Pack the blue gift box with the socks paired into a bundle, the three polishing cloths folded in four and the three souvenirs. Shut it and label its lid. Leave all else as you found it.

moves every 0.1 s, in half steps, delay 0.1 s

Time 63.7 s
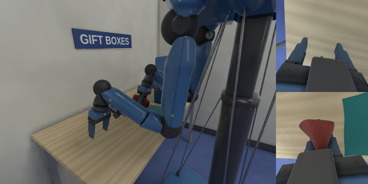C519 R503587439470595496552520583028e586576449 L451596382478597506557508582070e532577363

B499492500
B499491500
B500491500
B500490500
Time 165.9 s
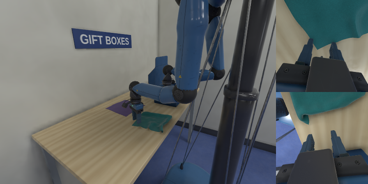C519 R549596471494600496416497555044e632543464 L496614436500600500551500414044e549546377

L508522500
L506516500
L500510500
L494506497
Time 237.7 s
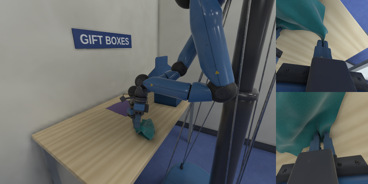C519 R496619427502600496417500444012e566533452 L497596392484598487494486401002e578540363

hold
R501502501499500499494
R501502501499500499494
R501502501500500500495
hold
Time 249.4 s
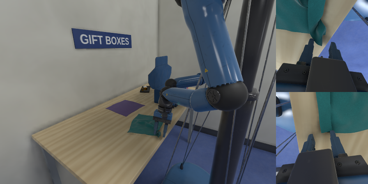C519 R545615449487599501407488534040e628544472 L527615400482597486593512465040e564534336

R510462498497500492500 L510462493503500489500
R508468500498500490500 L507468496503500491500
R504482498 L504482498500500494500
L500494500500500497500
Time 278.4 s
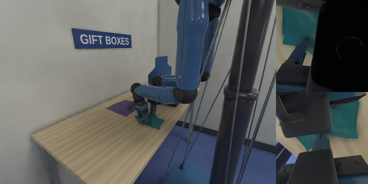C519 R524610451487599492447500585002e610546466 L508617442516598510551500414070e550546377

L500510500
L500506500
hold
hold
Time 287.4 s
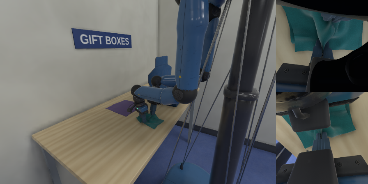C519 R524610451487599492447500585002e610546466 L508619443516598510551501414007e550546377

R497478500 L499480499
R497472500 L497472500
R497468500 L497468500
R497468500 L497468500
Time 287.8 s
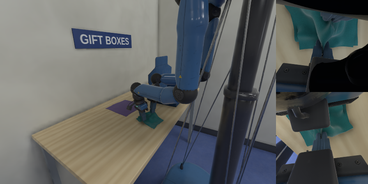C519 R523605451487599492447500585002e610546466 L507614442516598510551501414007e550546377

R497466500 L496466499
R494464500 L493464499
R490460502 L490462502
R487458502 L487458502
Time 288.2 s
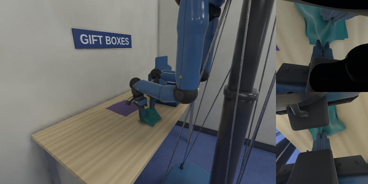C519 R522597451487599492447500585002e609546466 L506606442516598510551501414007e550546377

R486456503 L484456502
R486456503 L483456503
R486458503 L484458502
R487466502 L487466502
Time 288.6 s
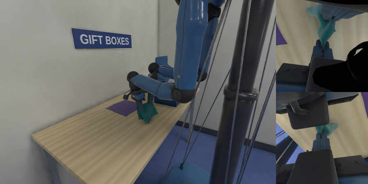C519 R519588452487599492447500585002e605546466 L503597443516598510551501414007e548546379

R490472502 L489472500
R496484502 L494484500
hold
L500500500
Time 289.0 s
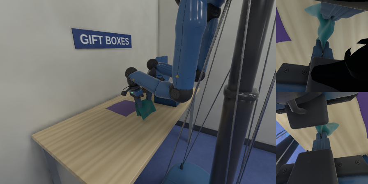C519 R517583452487599492447500585002e601545465 L501592443516598510551500414007e547546380

hold
hold
hold
hold
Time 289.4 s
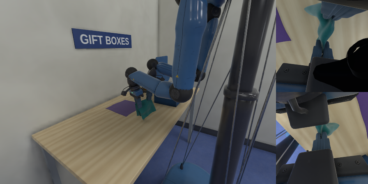C519 R517583452487599492447500585002e601545465 L501592443516598510551500414007e546546380

hold
hold
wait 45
R488498510500488500500 L493500504500488500500
R475498520499478501500 L486498512500476500500
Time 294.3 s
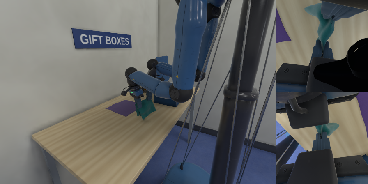C519 R517583452487599492447500585002e601545465 L501592443516598510551500414007e546546380

R467498526500474500500 L481498515500472500500
R461498529501472501500 L479498516500472500500
R460498531501472501500 L476498516500472500500
R460498534500474500500 L476498516500474500500
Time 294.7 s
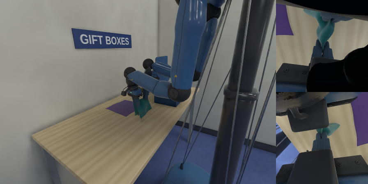C519 R511583457489599489432500573002e594544466 L497592446514598513567500426007e545546382

R461496532500474500500 L479498516500474500500
R464496529500472500500 L481498517500472500500
R468498528501472501500 L483498515500472500500
R472498523501472501500 L486498512500474500500
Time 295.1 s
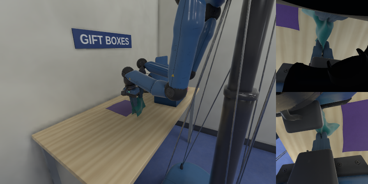C519 R502582464492599487418501557002e585542468 L492591450511598515581500441007e542545385

R481498517500474500500 L489498509500474500500
R492500512500476500500 L493502507501474501500
R506512503503484506500 L504512501503484506500
R518524495506494511500 L515524493504494510500
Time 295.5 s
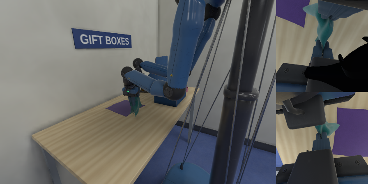C519 R498582469494599486408500540002e579540470 L490591452508598518591500459007e541545386

R531536488506500514500 L527536487505500513500
R538542483506500514500 L534542485506500514500
R539538482505500513500 L535538484507500513500
R536534482506500511500 L532534484506500511500
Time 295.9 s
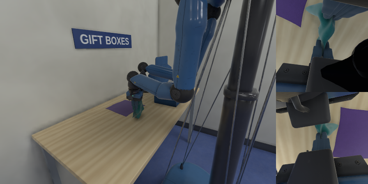C519 R502589467487599489408492538002e591544468 L494598450500598521592508461007e549546378

R536532482506500511500 L532530484506500511500
R538530483504500510500 L534528485505500513500
R538526483503500511500 L536526485503500511500
R541526483505500513500 L538526483504500510500
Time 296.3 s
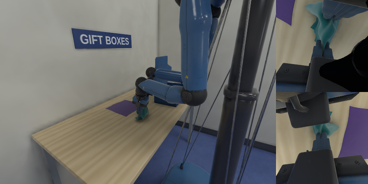C519 R511597462478597494409481537002e604546466 L502606446490596525590519462007e556545368

R546528480506500511500 L541526481506500511500
R549528478506500511500 L545528479506500511500
R552528477505500513500 L549526478506500511500
R549526478503500511500 L546524478506500511500
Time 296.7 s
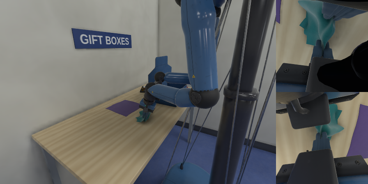C519 R520602459470595497411473536002e619545467 L510611443483594528589527463007e561543357

R541520481504500510500 L536518482506502511500
R528512488504498510512 L525512488504502510507
R515506495502498507500 L514506494503500506500
R507502498500500503529 L506502497501500501524
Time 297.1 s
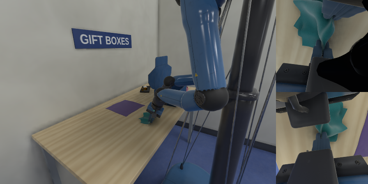C519 R530607454462593500413465535002e630544471 L519616439476591532586536463007e560540347

R503498497 L504500498
R506496497500500500527 L506496500500500500526
R510494496 L508492497
R511490494500500500520 L511490494500500500521
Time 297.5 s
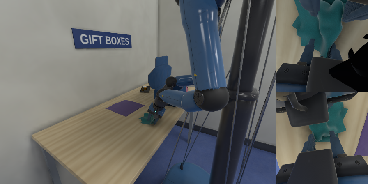C519 R531607453460592501414462535046e632543472 L520616438474591533585538464045e559539346

R513488495 L511488494
R513486495 L514486494499500499500
R514480494498500493500 L517480491497500494500
R515472495495500487500 L515472490495500487500
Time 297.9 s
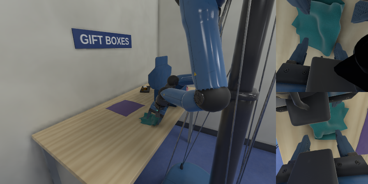C519 R534605452460592501414462535066e634542473 L523613437474591533585537464066e558538343

R518462498494500486500 L517464488494500486500
R518458498494500486500 L519460485494500486500
R517462500494500486500 L517464485494500486500
R514468500494500486500 L514470488493500487500
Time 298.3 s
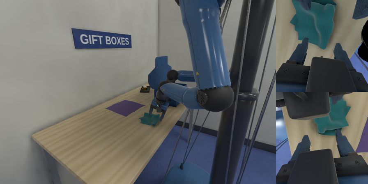C519 R538597452469595497411472536066e634543472 L527606434483594529588528462066e560537341

R507482498 L508482494496500493500
R500494500
hold
hold
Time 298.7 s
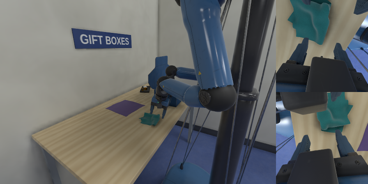C519 R540593452475597494409479537066e632543471 L529602432488596526590521462066e561537341

R494502503497514497500 L484498488494502497496
R486506506497528494497 L467496477490506496492
R482508508497534494500 L457494470489506495500
R480508509497534494500 L452496466489506495490
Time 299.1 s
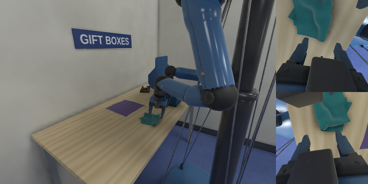C519 R538594452477597496413481546066e630544470 L525601430491597523589518459065e565538344

R480508509497534494500 L447494463489508497500
R479508510497534494496 L445494462487508496496
R479508510497534494500 L447494463487506496500
R478510509497534494500 L448494465486506498496
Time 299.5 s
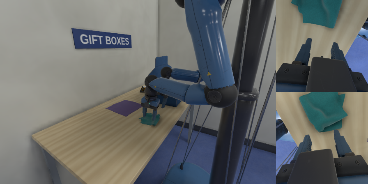C519 R534596454480598499428486568059e624545469 L514600422495599515587511453051e571540354

R478510509498534496500 L452494466486506498500
R476510510498534496496 L457494467487506496497
R476508510496534496500 L463496473487506496500
R476508511496534496500 L471496478489506497500
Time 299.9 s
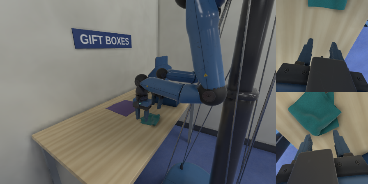C519 R529598456484599502447490584055e617546467 L503599414499600506585504448044e568542363

R476510510497532494500 L484498488493504499500
R478510509497532494497
R479508508497534494500
R479508508497534494500
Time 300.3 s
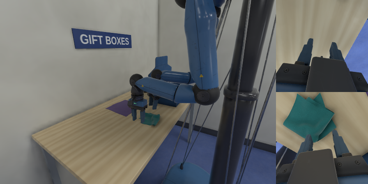C519 R524600459488599502467494594052e610546466 L499599411501600500584500445044e566543367

R478508509497534494500
R479508508497534494496
R482508508497532494500
R483506506497532494500
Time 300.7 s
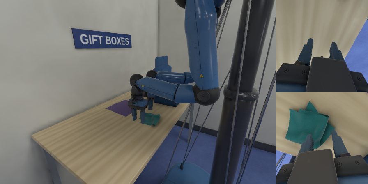C519 R519602461493600503496497600048e602545466 L500599411500600500584500445044e566543367

R486506506497534497500
R486506506497534497496
R487504505497534494500
R490502504497530494500
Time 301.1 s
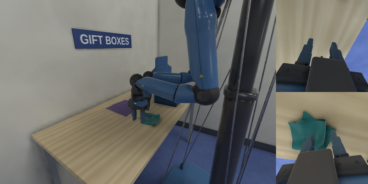C519 R516604462497600501522499598044e597545466 L499599411500600500584500445044e566543367

R496502502498518496500
hold
L500498500
hold
